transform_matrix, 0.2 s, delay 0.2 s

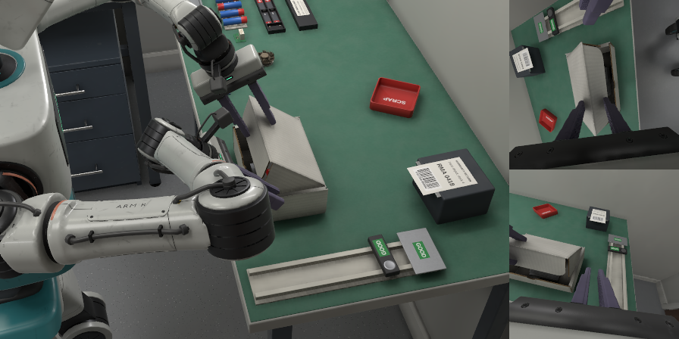R 475 -95 128, 71 -5 -70, -3 -100 4, 17. L 509 94 138, 39 -4 -92, -92 9 -39, 46. Base. Camera 179 -897 1061, 22 67 -71, 95 -31 0
right matrix: 0.701 -0.029 0.713 0.475 0.005 -0.999 -0.046 -0.095 0.713 0.035 -0.700 0.128; gripper: 0.017
left matrix: -0.101 -0.916 0.388 0.509 -0.995 0.094 -0.038 0.094 -0.001 -0.390 -0.921 0.138; gripper: 0.046
base: 0.000 0.000 0.000

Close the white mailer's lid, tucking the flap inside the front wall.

right matrix: 0.745 0.216 0.631 0.490 0.246 -0.968 0.041 -0.133 0.620 0.125 -0.775 0.153; gripper: 0.040
left matrix: -0.102 -0.826 0.555 0.498 -0.995 0.085 -0.056 0.096 -0.001 -0.558 -0.830 0.114; gripper: 0.044
